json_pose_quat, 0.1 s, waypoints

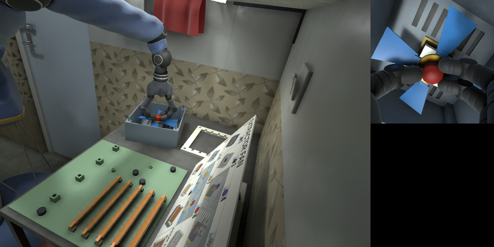R 611 -619 71, -1 0 -100, 91 -42 -1, 19, tips 0 -24 159, 15 17 160, -15 19 160. Base. Camera 142 -1279 521, 60 62 -50, 76 -65 11
{"arm": {"position": [0.611, -0.619, 0.071], "rotation": [0.005, -0.842, -0.539, 0.004], "gripper": 0.019, "thumb": [0.000, -0.024, 0.159], "index": [0.015, 0.017, 0.160], "middle": [-0.015, 0.019, 0.160]}, "base": [0.000, 0.000, 0.000]}

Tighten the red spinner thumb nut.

{"arm": {"position": [0.612, -0.620, 0.072], "rotation": [0.005, -0.820, -0.572, 0.004], "gripper": 0.025, "thumb": [0.000, -0.027, 0.159], "index": [0.015, 0.021, 0.160], "middle": [-0.015, 0.022, 0.160]}}
